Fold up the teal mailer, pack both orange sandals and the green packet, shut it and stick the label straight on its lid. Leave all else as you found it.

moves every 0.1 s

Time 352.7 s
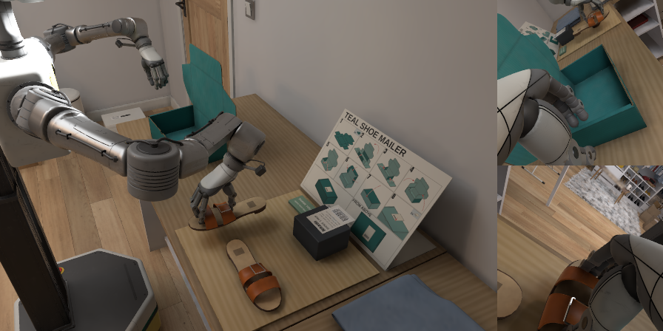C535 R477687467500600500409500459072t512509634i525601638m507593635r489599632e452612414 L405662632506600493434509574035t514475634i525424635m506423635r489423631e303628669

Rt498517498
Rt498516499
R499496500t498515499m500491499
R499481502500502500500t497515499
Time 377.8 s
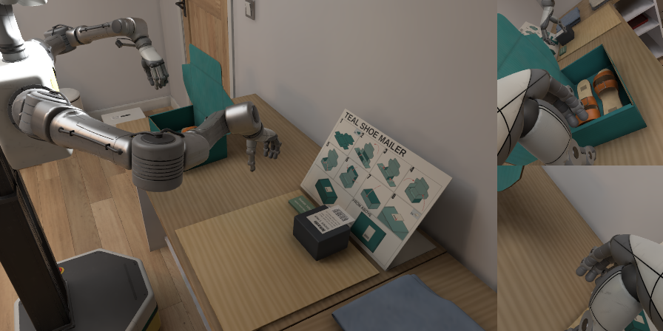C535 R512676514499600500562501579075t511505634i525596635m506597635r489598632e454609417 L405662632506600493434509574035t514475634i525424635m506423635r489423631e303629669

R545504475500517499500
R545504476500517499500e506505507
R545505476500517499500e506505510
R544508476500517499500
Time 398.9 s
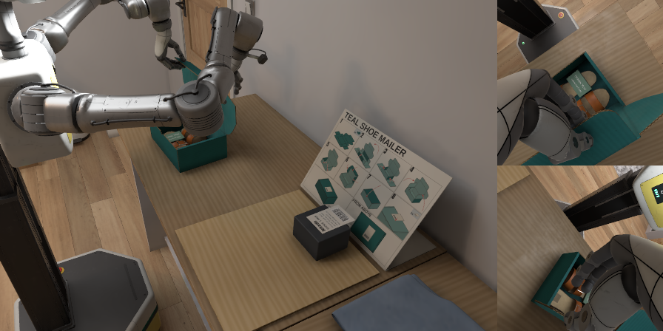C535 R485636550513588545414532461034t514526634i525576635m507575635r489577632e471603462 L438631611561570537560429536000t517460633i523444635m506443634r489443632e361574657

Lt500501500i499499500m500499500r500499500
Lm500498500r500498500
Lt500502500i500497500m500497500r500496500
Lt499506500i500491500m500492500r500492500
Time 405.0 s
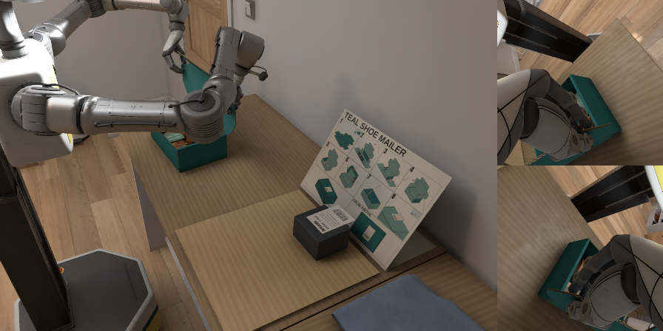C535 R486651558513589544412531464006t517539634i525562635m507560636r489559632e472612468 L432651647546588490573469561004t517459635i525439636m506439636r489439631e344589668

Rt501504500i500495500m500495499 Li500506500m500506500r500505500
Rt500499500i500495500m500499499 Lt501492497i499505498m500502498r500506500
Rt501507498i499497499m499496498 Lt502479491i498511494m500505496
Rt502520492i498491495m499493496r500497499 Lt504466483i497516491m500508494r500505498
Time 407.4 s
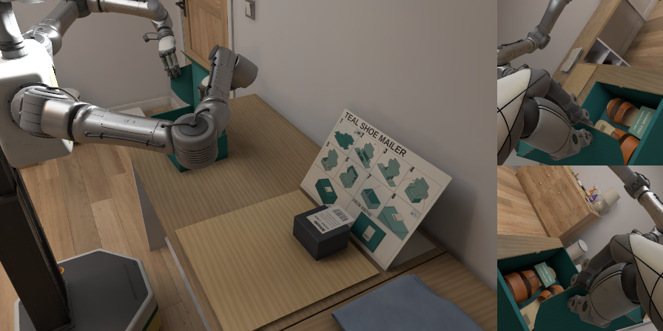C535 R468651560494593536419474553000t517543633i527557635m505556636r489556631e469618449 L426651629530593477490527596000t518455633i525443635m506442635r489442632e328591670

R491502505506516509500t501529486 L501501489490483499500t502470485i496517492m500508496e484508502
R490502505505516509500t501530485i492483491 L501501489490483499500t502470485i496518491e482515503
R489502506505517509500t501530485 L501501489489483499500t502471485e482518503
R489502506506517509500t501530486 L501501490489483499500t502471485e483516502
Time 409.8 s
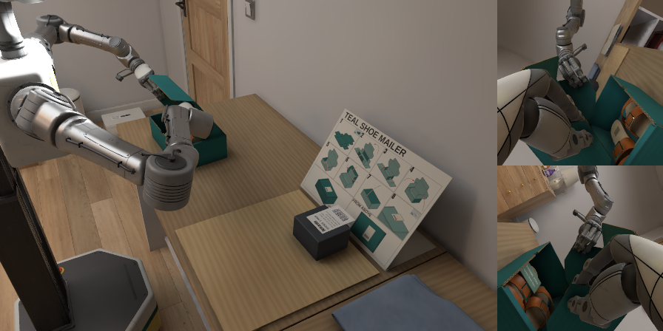C535 R449667556510576564435456562000t517543633i524557635m506557636r489560631e457626423 L413667614561576479474544586000t517457634i519442635m506442635r488440632e296617669

Rt500529487 Lt500469485
Rt500529487 Lt500468485
Rt500529486 Lt499468485
R498501500501500500500t500529486 L499499499500500500500t499468485
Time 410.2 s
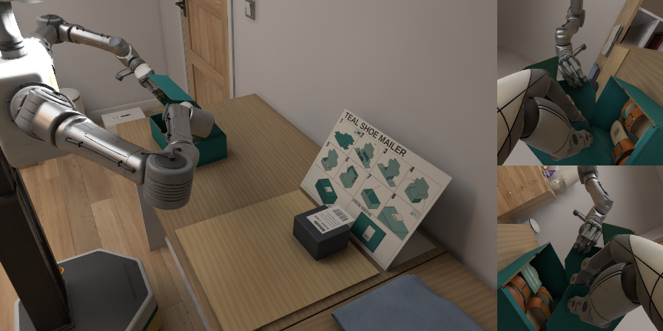C535 R449667556509577564436456563000t517542633i527557634m506557636r489559631e457625423 L413667614561576479474544586000t517457634i519442635m506442635r488440632e296617669

Rt500529486 Lt499468485
Rt499529486 Lt499469485r501510495
Rt499529486i494481490 Lt498469485
Rt499520492i496487494m500493496r500495498 Lt498479491i502514494m500505498r500507497
Rt500505499i499497499m500498499r500499499 Lt499495498i501503499m500501499r499502499
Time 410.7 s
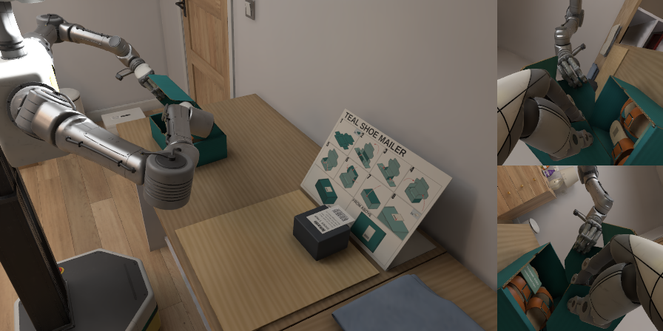C535 R449667556509577564436456563000t517542633i526557634m506557636r489560631e457625423 L413667614561577480474544586000t517457634i520442635m506442635r489440631e297617669

Rt500499500i501500500m500501500r500501500 Lt500501500i499500500m500499500r499500500
Ri500501500 Li499499500r500499500
Rt500500499m500501500r500501500 Li499499500m500499500r500499500
Rt500499500i500501500r500501500 Lt500500499i499499500m500499500r500499500
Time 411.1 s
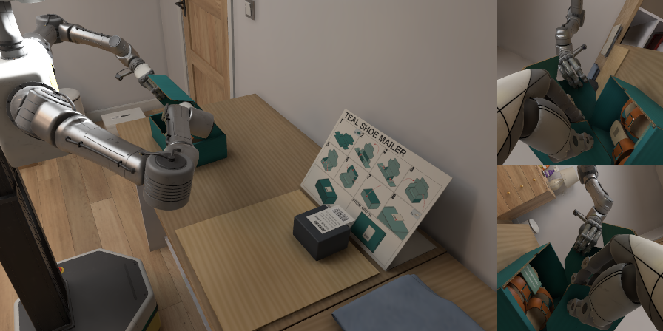C535 R449667556509576564436455562002t517540633i527559635m506559636r489561631e457626423 L413667614561576479473544586003t517460634i520441635m506440635r488439632e296617669

Rt499497500i500503500m500504500r500504500 Lt500502500i499496500m500496500r500496499
Rt499492501i500509500m500509500r500507500 Lt499507500i501492500m500492500r500492499
Rt498487500i499511500m500512499r500510500 Lt498512500i503488500m500489500r500490500
Rt498487500i499509500 Lt498512499
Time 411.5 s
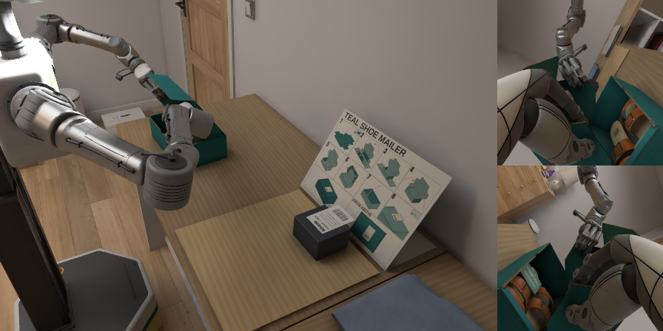C535 R449667556509576564436455562017t516533634i527566635m506567636r489568631e457626423 L413667614561576479474545585017t516467634i520434635m506433635r488431631e296617669

Rt499494500 Lt499506500i503495501
Rt500501500i499502500 Lt500500501i503499500
Li502500500
R496498497 L496498498t500498500r501500500
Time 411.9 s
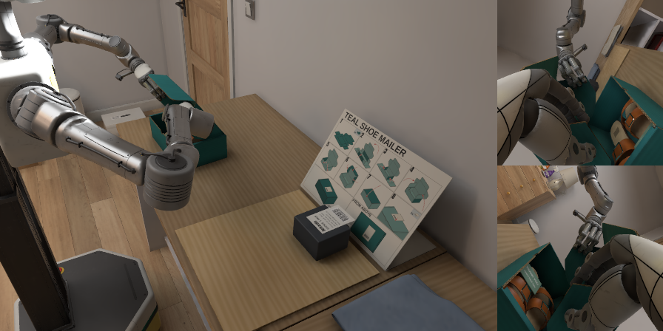C535 R448667556509576564436455562026t515529634i525571635m506571635r489572631e457626423 L413667614561576479474545585027t515471635i524429635m506428635r488428632e296617669

R492497494 L493496495i501499500
R486495491 L487495491
R482494489 L482494488
R479492487 L478492487
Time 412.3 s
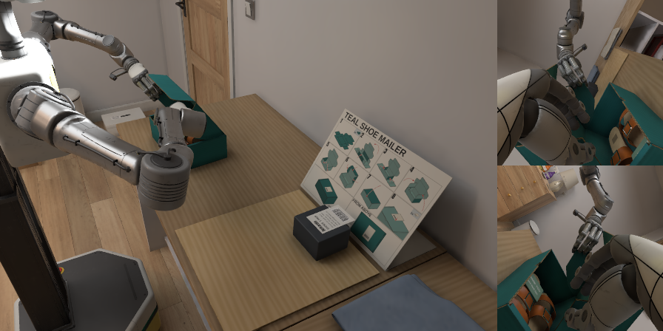C535 R443665552509576564436455562026t515529634i525571635m506571635r489572631e455623419 L407665610561576479473545585026t515471634i525428635m506428635r489428632e293613668

R481493485 L478492491
R492496484e493488488 L481495503
R504498481e491487486 L482498517
R512498475e485493479 L477498530
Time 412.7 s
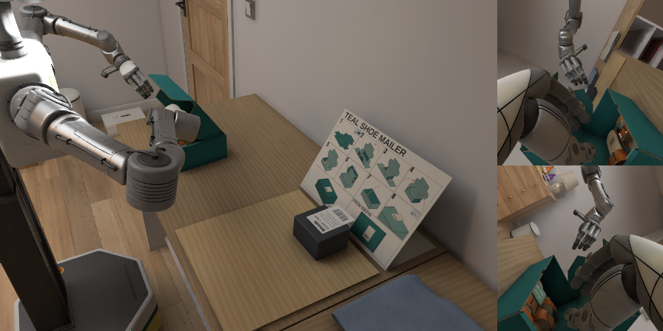C535 R441664544509576564436455562026t515529634i525571635m506571635r489572631e452618413 L399663614561576479473545585026t515471634i525428635m506428635r489428632e285607665

R516498469499499500500t500501500m500498500r499498500e480502475 L475495535501502500500t500503500i500497500m500497500r500497500
R520498469497496501500t501504500i500497500m500496500r499495500e484508482 L485490529506507501500t499506500i500494500m500493500r500493500
R523498476496492502500m500496500e494509495 L497487522511511502500t499509500i500491500m500490500r500490500e507499502
R524500490494489503500m500496500r500495500 L507486515513513503500t498510500i500490500m500489500r500489500e513513507
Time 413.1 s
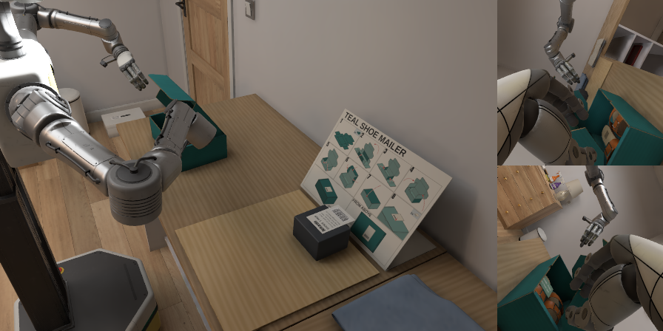C535 R448663533505578562433457560020t516532634i525569635m506568635r488568631e445620405 L393660624559578480481537591038t514476634i525422635m506422635r489421632e280602663

R522502501492487503500t500502500i500497500m500496500r500495500 L511486511513513503500t498511500i500489500m500489500r500489500e520518510
R519502506491486502500t500502501i500497501m500496501r500495500 L512486509513513503500t498511499i500489500m500489500r500489500e525515511
R518501507491486502500m500495500r500495500 L511486508514513503500t498511499i500489500m500489500r500489500e528512511
R517501507491487502500t500503500i500496500m500495500r500495500 L510486507514513503500t498511500i500489500m500489500r500489500e531512511
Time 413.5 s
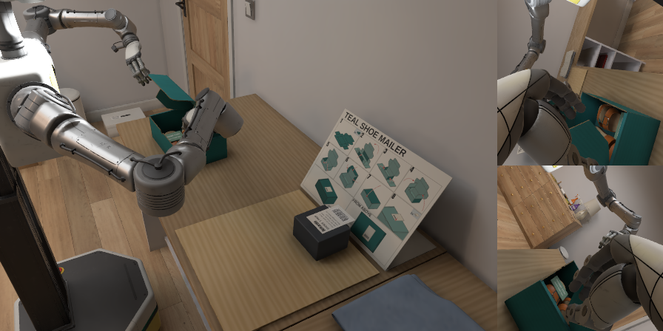C535 R458665535489585551422461549013t516534635i525566636m506562636r488562631e454625417 L399654629551585486502515599068t512491634i525407635m506406635r489406632e289608667

R517502506492487502500t501505500i500494500m500494500r500495500 L511485506513513502500t498511500i500489500m500489500r500489500e533512511
R518502506492487502500t501505500i500494500m500495500r500495500 L511486506513513502500t498511500i500489500m500489500r500489500
R518502507491487502500t501504500i500494500m500495500r500496500 L511486506513513503500t498510500i500490500m500490500r500490499
R517502508491487502500t501505500i500494500 L511486506513513503500
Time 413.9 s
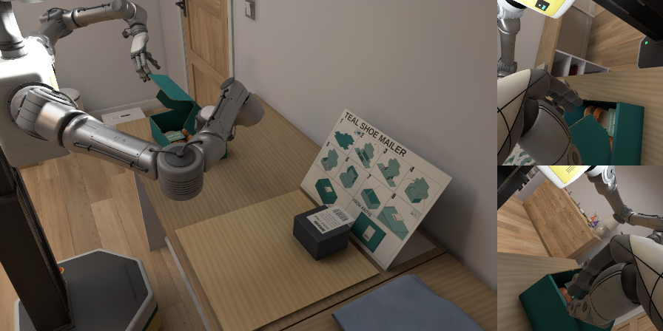C535 R465666537477590537415463537001t517540634i525559636m506556636r488556632e462627433 L404648633545589493521497598097t509505634i525392635m506393635r489392631e303612670

R517502508492487502500t501505500i500495500 L511486506513513502500
R517502507492487502500t501505500 L511486506513513502500
R519503508491487502500t500501500i499497499 L511486505513513503500
R523505512490489502500t501510496i498493497m500497498 L511486505513513503500e536491502
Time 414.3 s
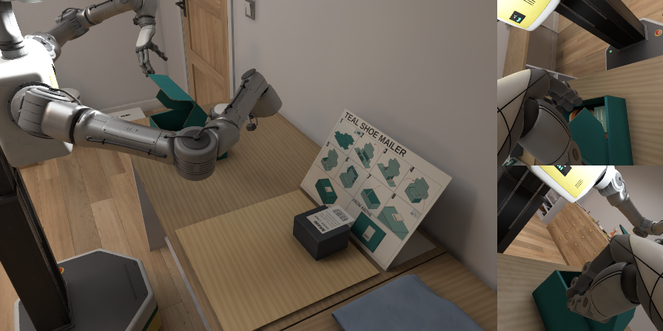C535 R473668540467592520411463525000t517543635i525555636m506555636r488555631e468628452 L409643636541591502541480589099t509507634i525391635m506391635r489390631e318613672

R526506517491493502500t502521491i497487494m500494496 L511486506513513502500
R526507522493501502500t502522491m500494497 L510486506513513502500
R524508524495510501500t501511496i498493497m500497499 L510487505513513502500
R520508521498515500500t500501499i498498499m500500501e501499523 L511486505514513502500e529483496
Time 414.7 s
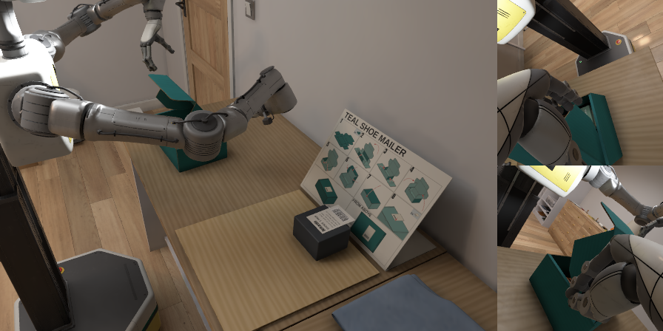C535 R484671550464592513414462532000t518547633i526555635m507553635r488555631e470628472 L414638640540591511558465574100t509507634i525391635m506391635r489390631e331610672

R516507519500516499500t500499499i499499499 L511485505514513502500e524474496
R514507519500516498500t500500499 L511485504513513503500e522472495
R511508522500517499500 L514486502513512503500e525473493
R506510527501517499500 L524485497512511502500e535474489
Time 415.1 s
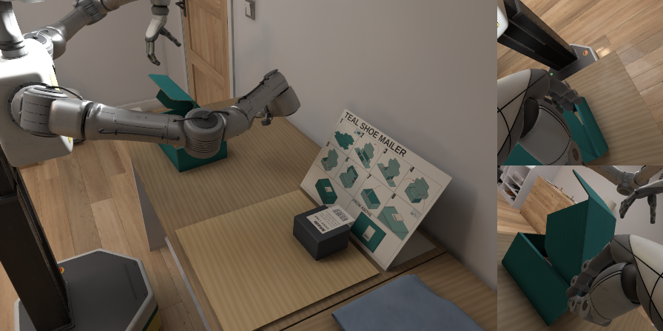C535 R490674560468593520423462552000t518544633i526555635m506553635r488555631e470628476 L420632642539589521572456553100t509507634i525391635m506391635r489390631e341597670

R500513531501516499500i499498500 L534484489509509501500e540475486
R492515534501513499500 L538487477e542471482
R485516536501511499500t500503500 L536492466e542473479
R481516537501509499500 L531496458e541484479
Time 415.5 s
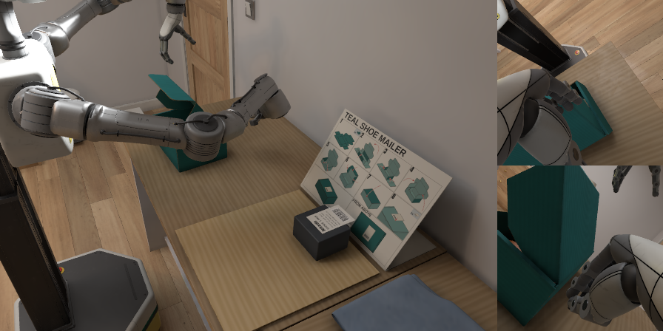C535 R487680573472593525432463563000t518544633i525555636m506553635r488555631e469632479 L434628634539589524576454546100t509507634i525391635m506391635r489390631e357585662

R479515537501508499500 L527498454500500499500e539494480
R478514537501506499500 L525500452
R477513535501505500500 L525500452
R479511530t500503499i499497499 L523500456
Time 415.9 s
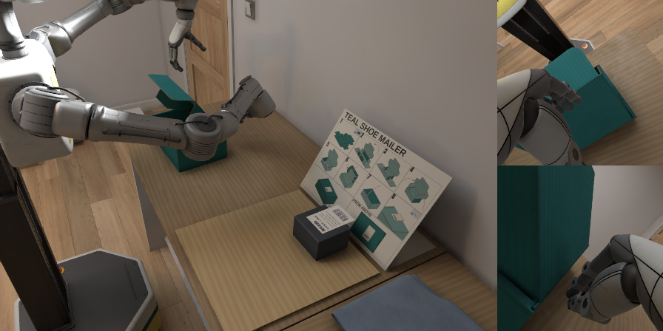C535 R479687589474593527437463569000t518544634i525555636m506553635r488555631e467637486 L446627614539589525576454546100t509507634i525391635m506391635r489390631e374583653

R482507525t500503499 L519500462
R486504518e496502515 L513500471
R490502510 L507499482
R495500504 L503499492
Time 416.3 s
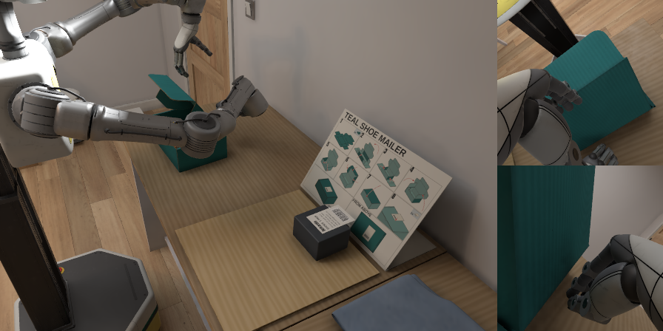C535 R473689597475593528438463569000t518544634i525555636m506553635r488555631e465638491 L453627601540588524575453546100t509507634i525391635m506391635r489390631e384583646

Le502498498
hold
hold
R497499498500501500500 L492503496
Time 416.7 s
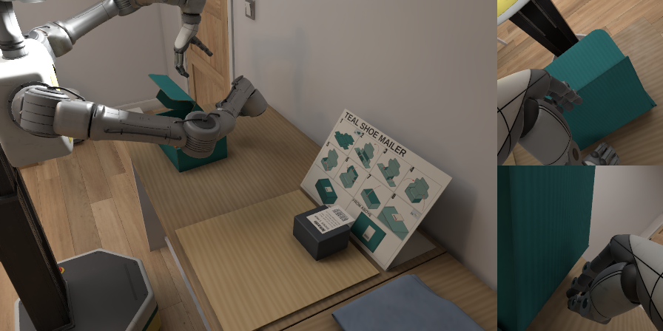C535 R473689598475593528438462569000t518544634i525555636m506553635r488555631e465638491 L453628601540588524575453546100t509507634i525391635m506391635r489390631e384582645

R496499497 L486506492500501500500
R495499496 L481509489
R495499496500501500500 L478511487500501500500
R495499496 L478515486
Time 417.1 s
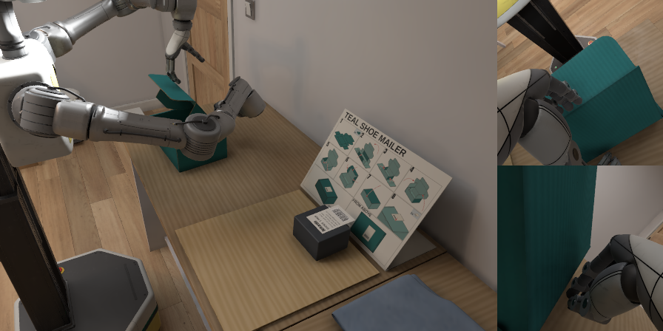C535 R471689596475593528440463570000t518544634i525555636m506553635r488555631e466638489 L445632596541588524576453545100t509507634i525391635m506391635r489390631e381584648

R496499496 L478518487
R497499498 L478519487
L478521487
L477526487
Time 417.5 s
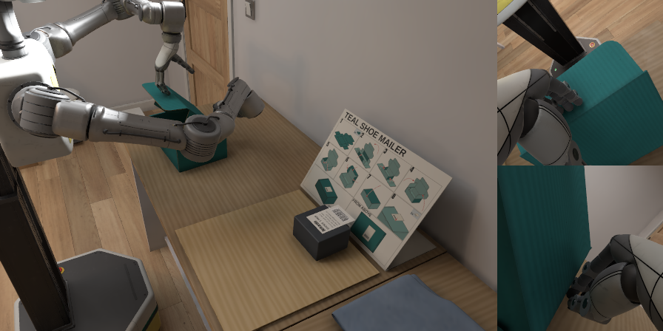C535 R470689596475593528440462570000t518544634i525555636m506553635r488555631e466638487 L437640591541588524576453545099t509507634i525393636m506391635r489390631e380587651

R499499499 L476532486e498514505
L478536487
L481535489
L487523492501501498500m501498500
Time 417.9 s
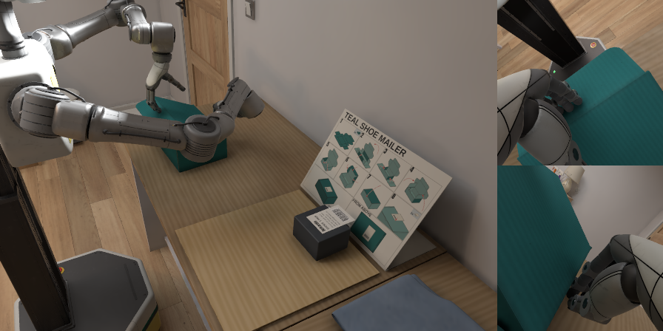C535 R470689596475593528440463570000t518544634i525555636m506553635r488555631e466639487 L427656586541588524576453545099t509507634i525391635m506393635r489390631e379594652

L494506496502501497500
Ri500498499 L503485502501500498500
L511469506
L512464507
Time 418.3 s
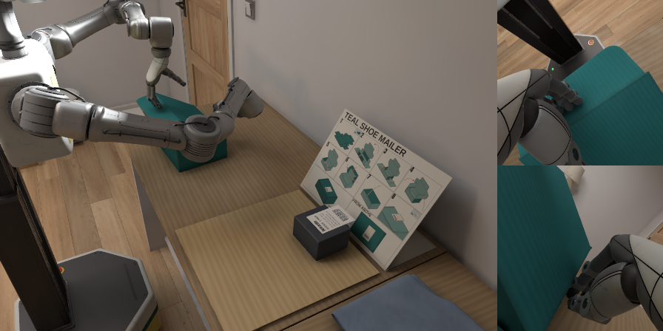C535 R470689596475593528440463570000t518545634i525555636m506553635r488555631e466639487 L430648587543587525575450544099t509507634i525391635m507391635r489390631e379592652

L508467504
L498474499
L491482494m499500500
L492491495
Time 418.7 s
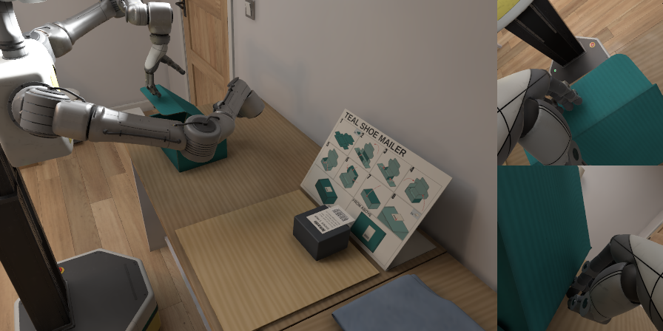C535 R470689596475593528440462570000t518545634i525555636m506553635r488555631e466639487 L429639587543587525575450544100t509507634i525391635m507391635r489390631e378586651

L496497498
hold
hold
Ri499497499 L495502497
R498499499 L491507495
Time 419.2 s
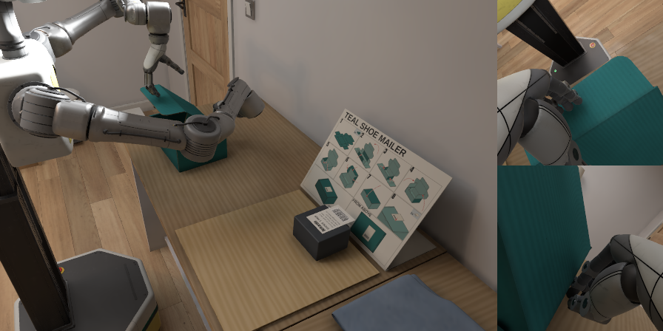C535 R470689596475593528440462570000t518545634i525555636m506553635r488555631e466638487 L428639586543587525575450544100t509507634i525391635m506391635r489390631e378585651

L489514494
Rt500503499 L489520493e501509502
Rt500503499 L490520494
L493516495
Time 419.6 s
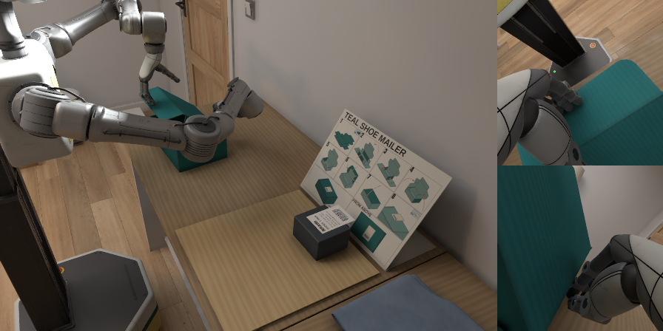C535 R470689596475593528440462570000t518544634i525555635m506553635r488555631e466639487 L424647584543587525575450544099t509507634i525391635m506392635r489390631e378588652

L497513498m501500500
L501513500
L503513502501500498500
L505514504502500496500
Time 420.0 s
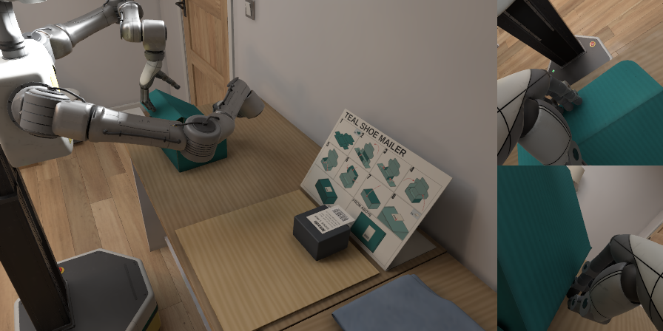C535 R470689596475593528440462570000t518544634i525555636m506553635r488555631e466639487 L424653584544586525574449544100t509507634i525391635m507391635r489390631e379592652

Rt500502499 L507514504503500496500
Ri500498499 L508514505503500496500
L509513505502500496500
L509511506502500497500m500503501
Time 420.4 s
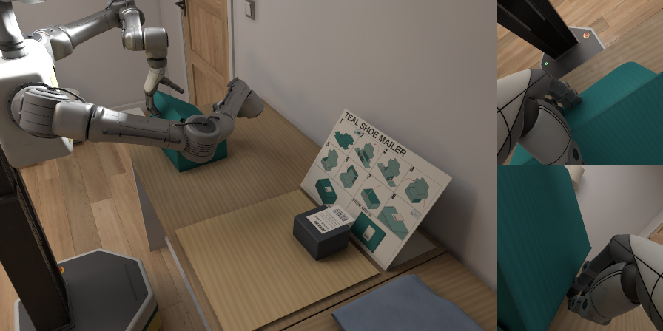C535 R470689596475593528440463570000t518544634i525555635m506553635r488555631e466639487 L428659586548583528572445543101t509507634i525391635m507389635r489390631e379596653

L508509505m500504501
L506508504501500498500
L504505503i500502501m500504501
Lm500505501
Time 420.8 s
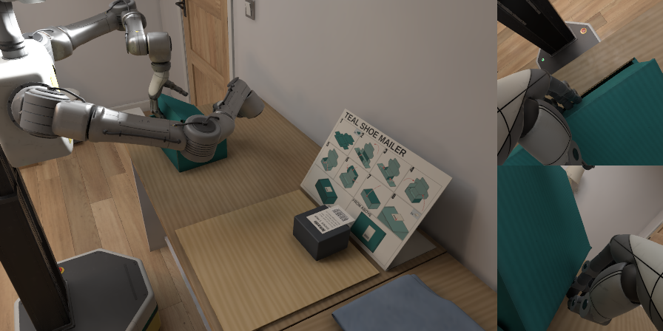C535 R470689596475593528440463570000t518544634i525555635m506553635r488555631e466639487 L430662588549582529571443542101t509507634i525390635m507390635r489390631e379599653

Li499503501
hold
hold
Li500503501m500504501
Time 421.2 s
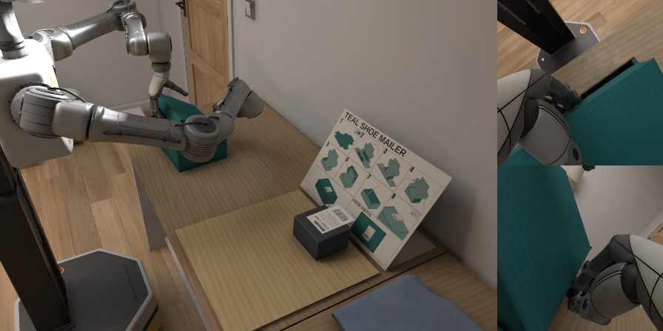C535 R470689596475593528440463570000t518544634i525555635m506553635r488555631e466639487 L430662588549582529571443542100t509507634i524391635m507391635r489390631e379599653

L501500500500500500500
L502506501497500506500
L503511502493500512500m500504500
L505512503491500515500i500502500
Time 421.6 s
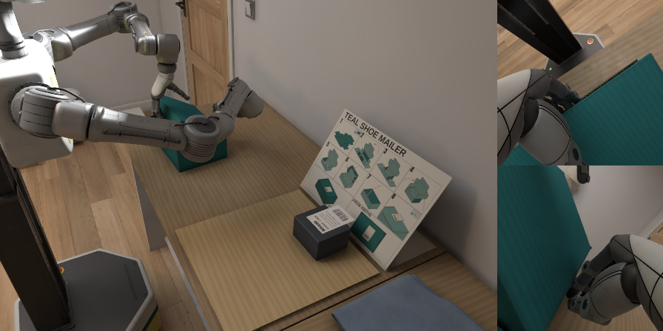C535 R470689596475593528440463570000t518544634i525555635m506553635r488555631e466639487 L431665588541588524576453545098t509507634i525392636m506393636r489390631e380601653

L505511503491500515500m500502500
L505510503491500515500
L504511502491500515500i500501500
L503515501492500514500
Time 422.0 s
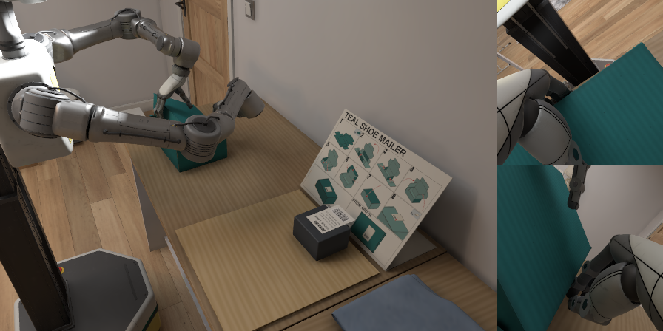C535 R470689596475593528440463570000t518544634i525555635m506553635r488555631e466639487 L432671589516598509585482550099t509507634i525392635m506392635r489390631e383607651

L501518500493500512500i500501500m500501500e509517493
L498517499496500506500e505511496
L496514498
L496511498500500501500t501496501
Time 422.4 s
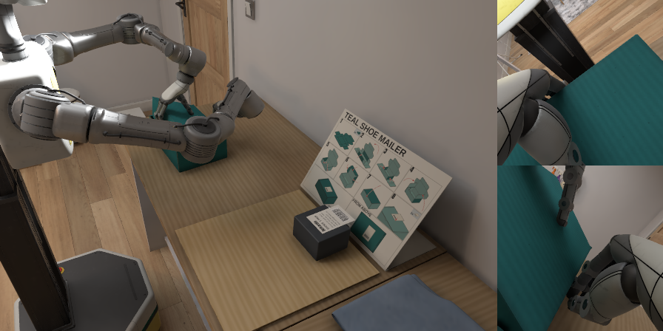C535 R470689596475593528440463570000t518544634i525555635m506553635r488555631e466639487 L430677588509599505586490551104t509512632i525391635m506391635r489390631e385611650

R499498500 L497509498499500503500t501494501
R504493498e499494504 L496508497498500504500t501492502
R510486496 L494507496497500505500t501491502i500503501
R518478492500501499500 L494507496495500508500t502489502
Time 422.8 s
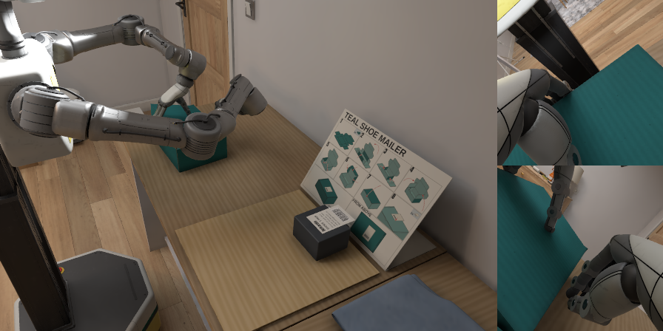C535 R473686595475593528440463570000t518544634i526555635m506553635r488555631e466637487 L429679587505600503586494551104t508513632i525392635m506392635r489390631e385612649

R522474486500502500500t500503499i499497499 L495508497494500510500t502488503m500502501
R522471478500504500500 L496506497495500509500t502486503m500499500
R520471470500507500500e507484470 L497505497496500507500t502486503
R517473466500508500500e506484464 L497504498497500505500t502485503
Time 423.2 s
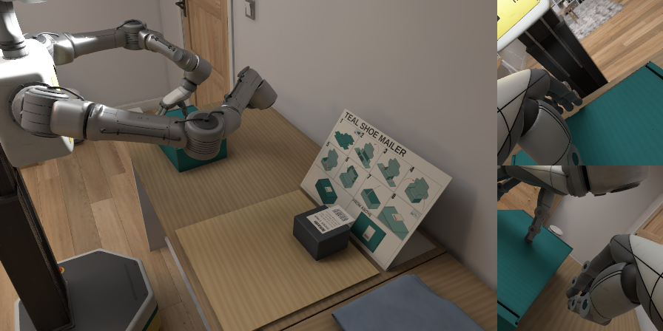C535 R483674585478593530445463575000t518544634i525555635m506553635r488555631e469631478 L428682586495600497586506551096t510505634i525393636m506392635r489390631e386616648

R514475465500508500500e504487465 L498502498498500504500i500499500
R511480470500506500500e501490470 Li500498500
R509485477500505500500
R505492487500503500500 Lt501496501
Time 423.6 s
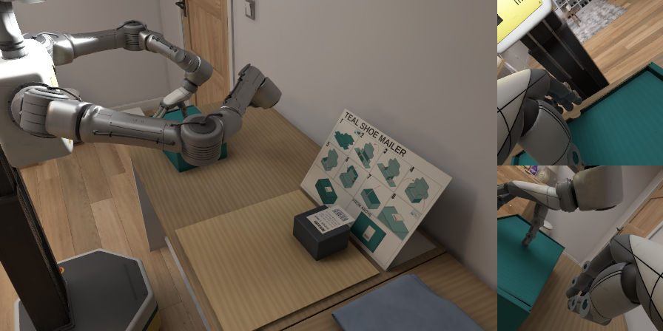C535 R488667574481593532452463579000t518544634i525555635m506553635r488555631e470625464 L428682586494600496586508551095t510502634i525391636m506392635r489390631e387617647

Lt500497501
Lt500498501
R498499501
Lt500499501
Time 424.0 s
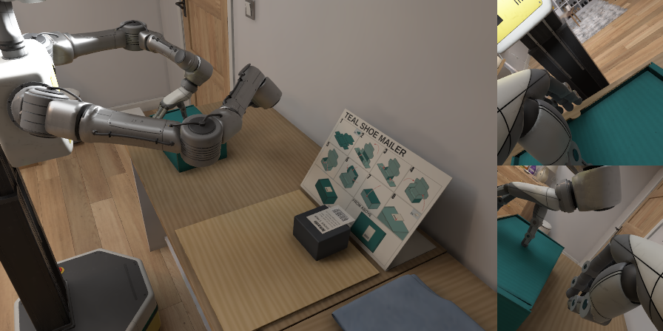C535 R488666573481593532452463580000t518544634i525555635m506553635r488555631e470625462 L428682586494600496586507551095t510502635i525391636m506392635r489390631e387617647

R499499500t499497501i501506502m500498497r500499499 Lt500501500
Rt497485503i500524504m499490483r500490491
Rt494469504i495543503m499488464r501481470 Lt500502499
Rt492454500i492543499m500495454r501486451 Lt500503499
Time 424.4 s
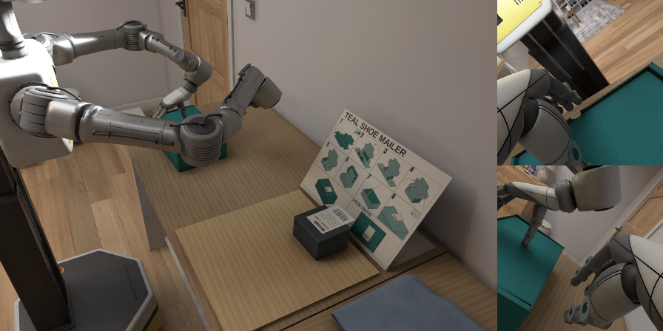C535 R488666573481593532452463580025t514523638i524588640m505541607r489539611e470625462 L428682586494600496586507551095t510503635i525391636m506392635r489390631e387617647

Rt495465498i494531496m501504464r501498455 Lt500504499
Rt497475495i495517495m501506482r500505474
Lt499505499
Rr500502496
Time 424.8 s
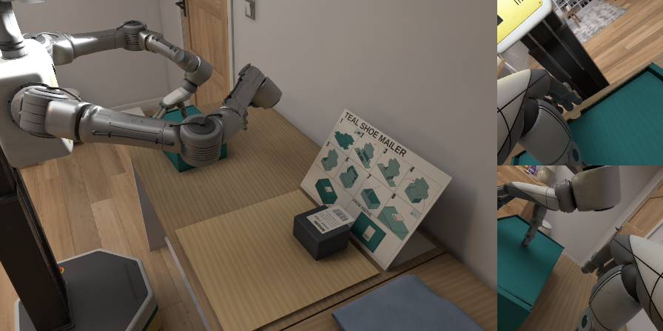C535 R488666573481593532452463580070t509491633i517607636m506547581r489541574e470625462 L427682586493600496586508551097t510504634i525391636m506392635r489390631e387617647

R500499498t500502500i499501499r500502497 L500499500t500502499i500501500m500502500r500503500
R502500485502502501500t501507501i499498500 L500487501t500498499i500504500m500505500r500506500
R505501469504504501500t502510501i500495500 L499472501r500506500
R506501455506505502500t502510500i500494499e491506457 L497461506500497500500t501496500i500503500m500505500r500506500
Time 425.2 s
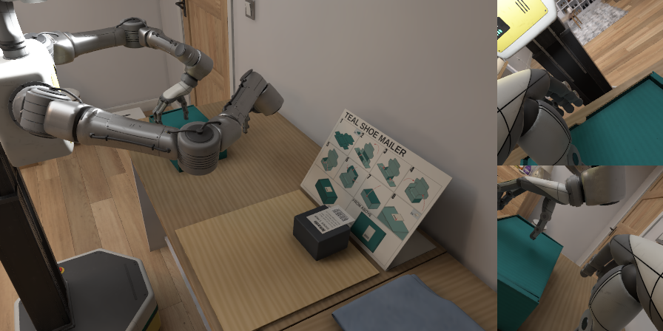C535 R490667564481591536456459580058t510499634i516600638m507547581r489543572e469626455 L428674587493600496585508551091t510503634i525395636m506396635r489396631e386614648

R507501449507506502500t502510500 L496460514500494500500t501494500i500503499m500505500r500506501
R508502448507506502500t502510500 L495470528500489500500t501494500i500503499m500505500r500506501
R509503449506506502500t502511500i500498499 L494482539501485500500t501494500i500504500m500505500r500506500
R509503450506506503500t502511500i500494499e483505462 L493491544501484500500t501494500i500506500m500505500e469490520
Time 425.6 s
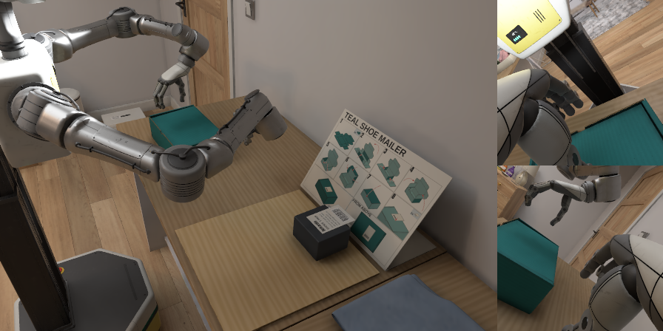C535 R494667545483587546464451579046t512510634i516597636m507547581r489543572e462629434 L426664597494600495577507564080t511496634i525399635m506402635r489403632e377607655

R508502450506505503500t502510500i500490500e482503465 L493493544501483500500t501494500i500506500m500505500r500504500e470491518
R508502448506505502500t502509500i500489500 L493494543501483500500t501495500i500505500m500505500r500505500e471492516
R508502448506506502500t502508500i500489500e478516471 L493495542502483499500t501495500i500506500m500505500r500505500e470495513
R509503449507506503500t501507500i500489500e476525474 L494495543502483499500t501495500i500506500m500505500r500505500e472496512
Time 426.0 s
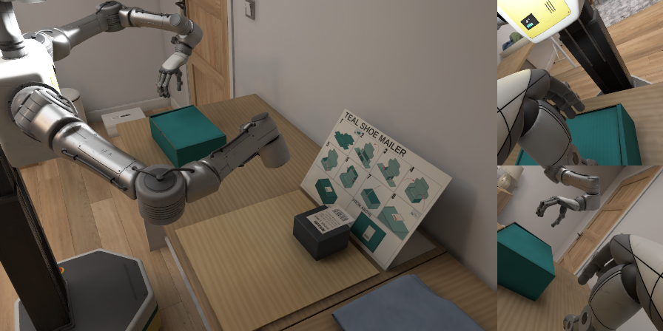C535 R498668520485581557473441577026t514523634i517583635m507547581r489543572e453631418 L424661618496600496555506583065t512489634i525407635m506409635r489409631e363603663

R509503449507506503500t501506500i500489500e477526478 L494495543502483500500t501495500i500505500m500505500r500505500e474496511
R508503450506505502500t501506500i500489500e477527482 L494495543501484500500t501496500i500505500m500505500r500505500e476496509
R508503449506505502500t500501499i500495499m500500499r500500499e478526486 L493494543501484499500t501496500i500505500m500505500r500505500e477496507
R508504449506506503500t501513497i502485496m500500497r500500497e479526489 L493495543502483499500t501496500i500505500m500505500r500505500e478496507
